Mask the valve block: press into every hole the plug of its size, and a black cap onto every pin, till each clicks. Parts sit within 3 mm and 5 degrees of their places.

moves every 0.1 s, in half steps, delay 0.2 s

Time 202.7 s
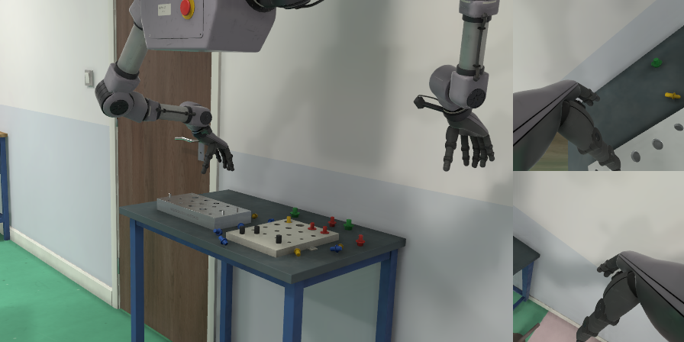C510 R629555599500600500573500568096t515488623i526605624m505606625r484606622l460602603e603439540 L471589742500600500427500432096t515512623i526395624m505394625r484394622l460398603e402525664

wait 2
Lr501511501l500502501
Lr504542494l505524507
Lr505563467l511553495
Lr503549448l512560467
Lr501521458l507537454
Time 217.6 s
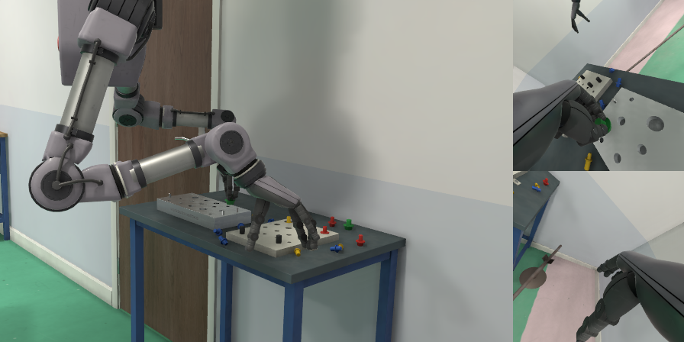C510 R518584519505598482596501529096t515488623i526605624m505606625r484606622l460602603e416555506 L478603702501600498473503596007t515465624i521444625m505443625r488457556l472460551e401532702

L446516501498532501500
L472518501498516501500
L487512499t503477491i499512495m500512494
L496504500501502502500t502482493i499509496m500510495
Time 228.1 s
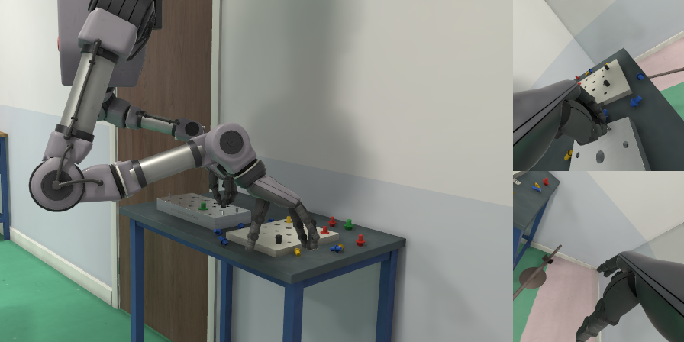C510 R518584519505598482596501529096t515488623i526605624m505606625r484606622l460602603e416555506 L479605686507600496416508553006t515464624i521444625m505442625r488458556l472461551e381532694

L501512502
L500512500
hold
L500504500
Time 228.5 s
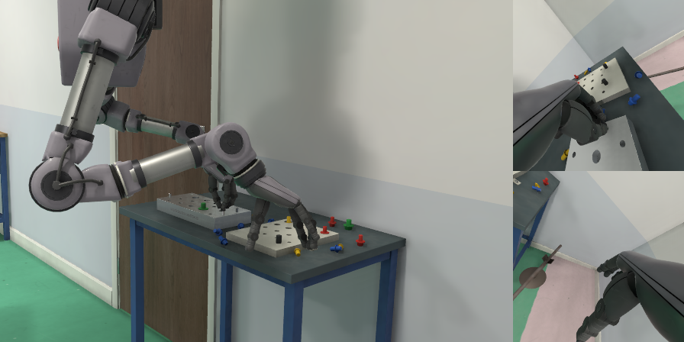C510 R518584519505598482596501529096t515488623i526605624m505606625r484606622l460602603e416555506 L480607686507600496416508553006t515464624i521444625m505442625r488458556l472461551e381534692

hold
L500500500
L500500500
L498510501
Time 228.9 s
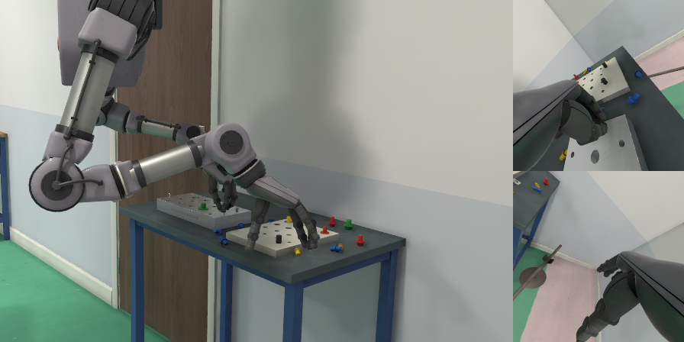C510 R518584519505598482596501529096t515488623i526605624m505606625r484606622l460602603e416555506 L480608686507600496416508553006t515464624i521444625m505442625r488458556l472461551e381535691

L499520498
L498524497
L498522497
L497518499
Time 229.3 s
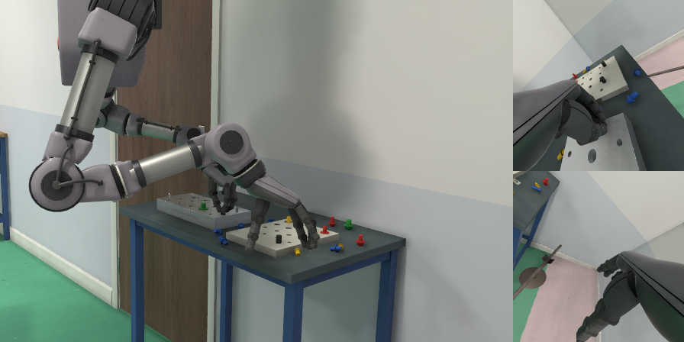C510 R518584519505598482596501529096t515488623i526605624m505606625r484606622l460602603e416555506 L480610686507600496416509553005t515464624i521445625m505442625r488458556l472461551e382537689

hold
L498504501
L498496501
L501490502
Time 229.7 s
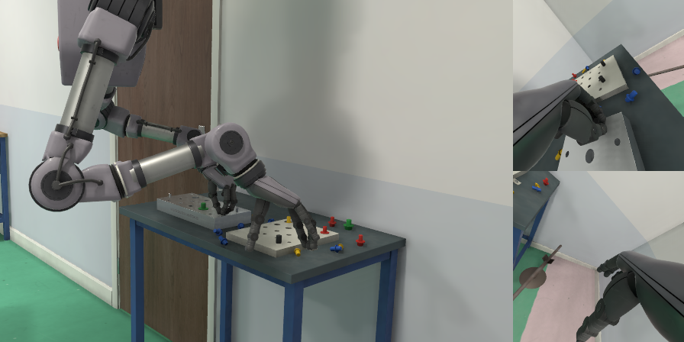C510 R518584519505598482596501529096t515488623i526605624m505606625r484606622l460602603e416555506 L479611685507600496416509553004t515463623i521447624m505441625r488458556l472461551e382537689

L501486502
L501486502
hold
hold
